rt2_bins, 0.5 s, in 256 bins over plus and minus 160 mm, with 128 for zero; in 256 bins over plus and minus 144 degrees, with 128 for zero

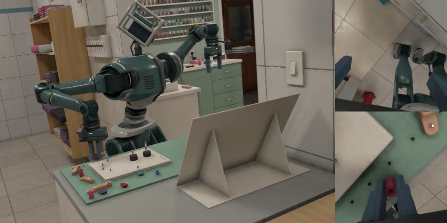R 144 -484 30, 0 -1 -100, -87 -50 0, 15. L 307 281 278, 0 0 -100, 0 -100 0, 110. Base. Camera 1290 -1471 529, -59 78 -22, 81 58 -11

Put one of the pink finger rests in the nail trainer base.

0 195 121 161 128 128 128 254 128 128 128 128 128 128 0 128 128 128
